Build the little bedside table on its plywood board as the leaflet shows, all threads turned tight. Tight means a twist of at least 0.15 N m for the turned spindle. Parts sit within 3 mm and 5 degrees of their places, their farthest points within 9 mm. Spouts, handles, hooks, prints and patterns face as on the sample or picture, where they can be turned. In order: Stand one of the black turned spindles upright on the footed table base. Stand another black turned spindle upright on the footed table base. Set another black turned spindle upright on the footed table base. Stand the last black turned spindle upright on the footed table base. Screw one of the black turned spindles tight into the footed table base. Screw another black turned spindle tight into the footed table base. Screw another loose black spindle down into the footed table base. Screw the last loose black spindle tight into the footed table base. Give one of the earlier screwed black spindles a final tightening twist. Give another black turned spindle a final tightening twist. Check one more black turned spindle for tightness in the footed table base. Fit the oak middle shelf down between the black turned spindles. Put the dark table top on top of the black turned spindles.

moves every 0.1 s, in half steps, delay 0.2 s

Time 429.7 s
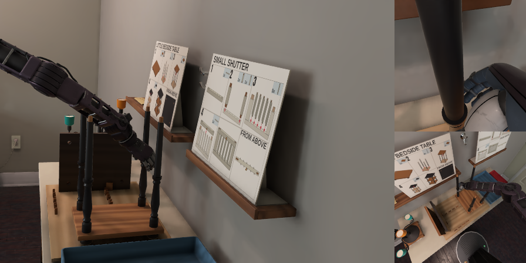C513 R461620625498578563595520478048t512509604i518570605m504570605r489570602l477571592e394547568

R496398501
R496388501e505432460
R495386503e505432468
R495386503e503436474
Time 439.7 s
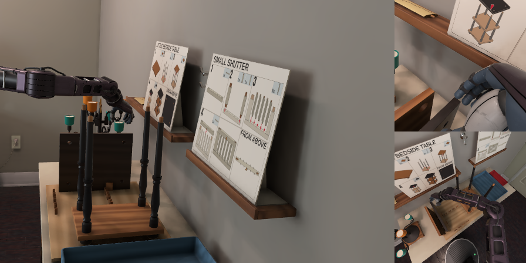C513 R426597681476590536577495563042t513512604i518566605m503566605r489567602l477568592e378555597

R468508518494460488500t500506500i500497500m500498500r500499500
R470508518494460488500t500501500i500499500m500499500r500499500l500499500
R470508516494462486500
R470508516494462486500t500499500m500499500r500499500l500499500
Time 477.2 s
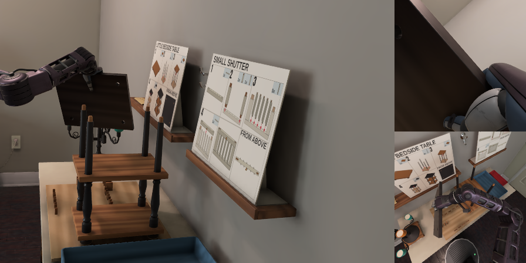C513 R402563666512588546492455589010t514526604i518550605m500547605r490545602l477544592e365557576

R498474480530524484500
R498478480530524482500t500541475m504486492
R498484480530524480500
R500486482530522480500m503487493r501494497
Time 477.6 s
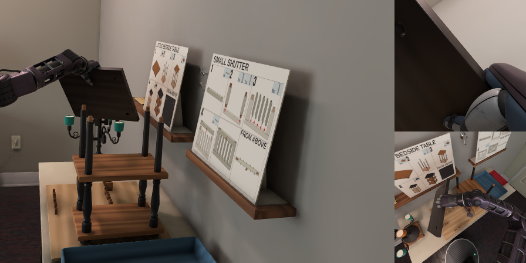C513 R403557662528576559501439579010t514526604i518550606m500547605r489545602l477544592e356558567

R500488486528520480500t499541475m500490495l501498499
R500490490524518482500
R500492492520518484500
R500492494518516486500m501489494r502493497l502497499
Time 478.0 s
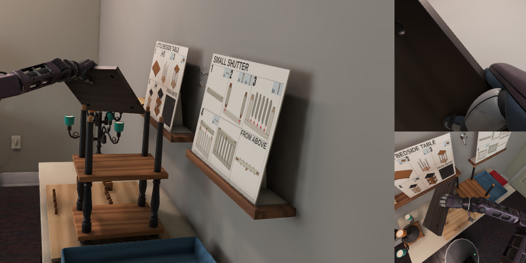C513 R404555658546559566503425566010t514526604i518550605m504548605r489546602l477545592e347558561

R500492496516514488500
R500492498516512488500
R502490496518514486500m499490495l502496498e496558506
R502490494522516484500e492574506
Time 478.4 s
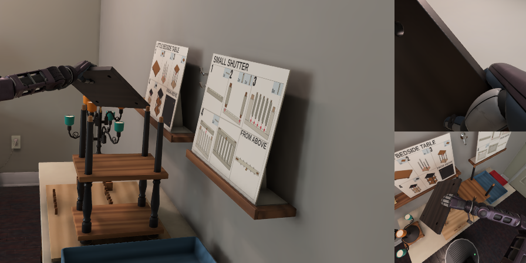C513 R405554656558548566504418556010t514526604i518550605m505548605r490546602l477545592e343560559

R504492488526520480500e488586510
R504490484528524478500t499541475l503497499e486592516
R502490484528526478500e486598524
R502492484526528478500e486598530
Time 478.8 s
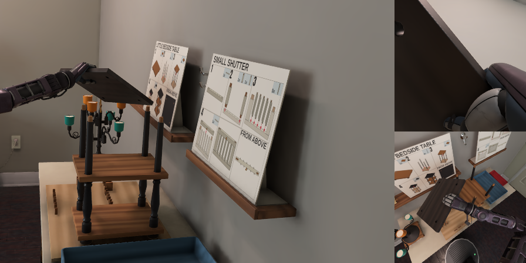C513 R407554654568534565502411545010t513526604i518549605m504548605r490546602l477545592e342570559

R502492484524528478500e488590534
R504492482522530480500
R504492480522532482500
R504492478520534484500
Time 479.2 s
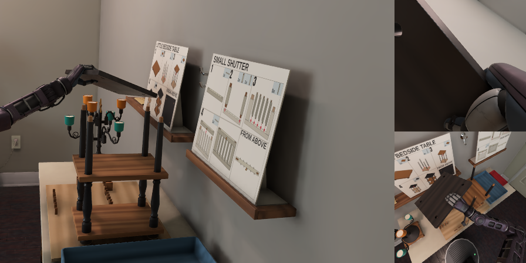C513 R409552649582514555497405530010t513525604i518549605m504548605r490546602l478546592e340586564

R504492476518534484500e491570546
R504492476514536486500e493564548
R506492474510538486500i498477488e497552544
R506492474508540488500
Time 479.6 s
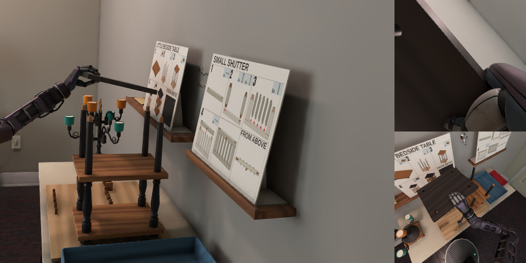C513 R411551644593500536493402518010t512525604i518549605m504548605r490546602l478546592e338598570

R506494472506540490500
R506494470506540494500
R506492470504540496500
R506492470502540496500
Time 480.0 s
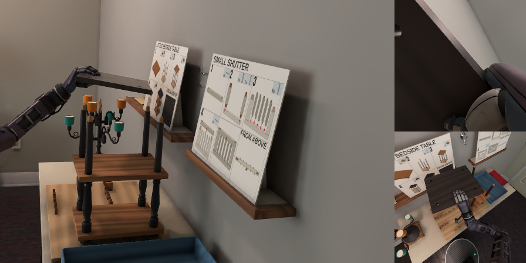C513 R413551637599493510492401515010t512525604i518549605m504548605r490546602l478546592e339606577

R506492470500540498500
R506494468500540500500
R506494468500540500500
R508494470500540498500
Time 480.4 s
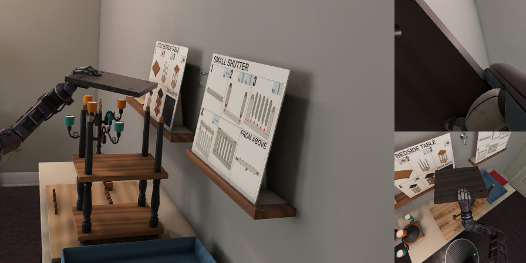C513 R415550630598493482496401515010t512525604i518549605m504548605r490546602l478546592e341609583

R510494470498540498500
R514498472498542498500
R518500472496542498500t501542475r501492496l504496498
R524504476496540496500
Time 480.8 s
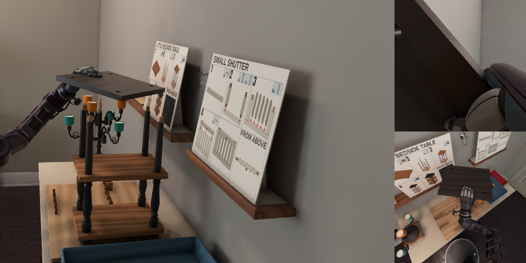C513 R417551622590495457502401515010t512525604i518549605m504547605r490546602l478546592e345612590

R528508478494540496500
R534514482494540494500i499478489l502498498e519510552
R540518485494540494500e519512562
R544520489492538494500l501499499e521508566
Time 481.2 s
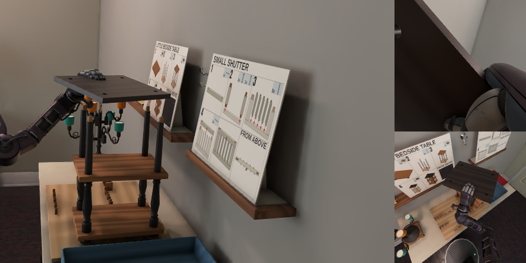C513 R422552616574494433506401516010t512525604i518549605m504547605r490546602l479546592e349613598

R544522491490536494500e525500562
R540520493490534494500i501479489l500500499e525494556
R534516494492528494500e525490548
R524510496492522494500e522488536
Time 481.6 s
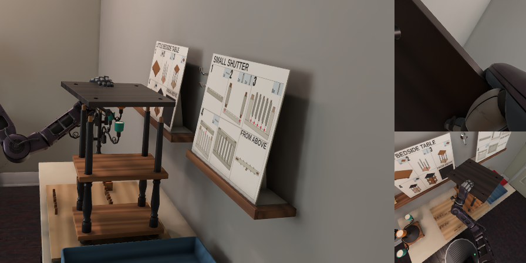C513 R431557612554490417508402517010t512525604i516549605m504548605r490546602l479547591e353615611

R516506498494514496500e516490526
R508500498496510496500l499499500e510492518
R502498500e504496512
R498494500496502498500e502500504
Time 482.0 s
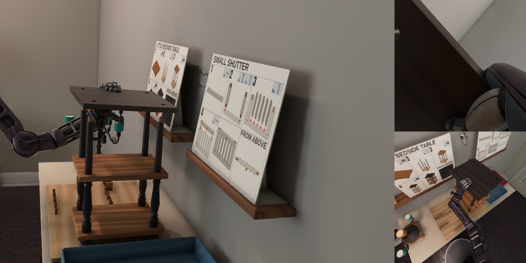C513 R437560611540486409509402519010t511525604i516549605m504548605r490546602l479548590e358613620

Re500500498
R494494502494500498500
hold
hold
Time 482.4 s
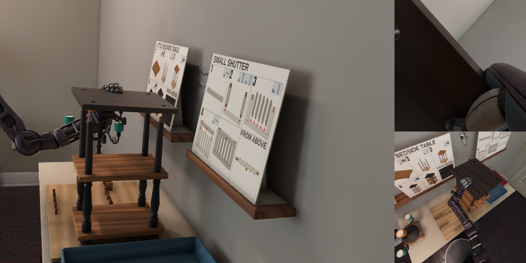C513 R438561611538486408509402519010t511525604i516548605m504548605r490546602l478548591e358613622

hold
R496494502496500498500t503542475l500498500
R496496502
R496506502494502494500
R494516502494504492500e498502508
R494520504494504492500
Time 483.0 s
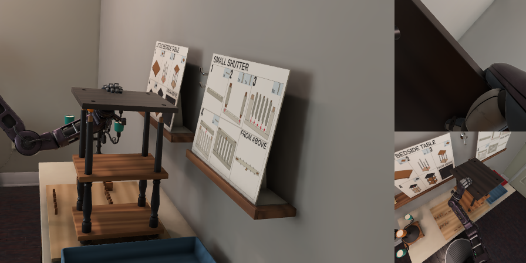C513 R438561611538484409509402520010t511525604i516549605m504548605r490546602l478548591e358612622

R494520504494504494500
R494514504494504494500e500502510
R496508502
R496500502
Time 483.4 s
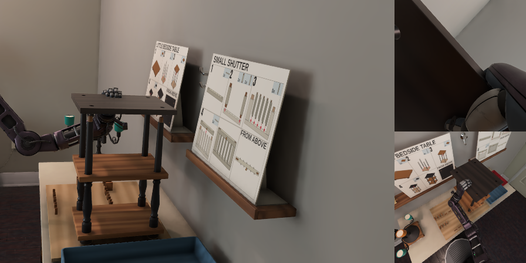C513 R437565611535481408505403522010t511525604i516549605m504548605r490546602l478547591e358613623

hold
hold
Rt504542475r501491495l499498499
hold
R494494502
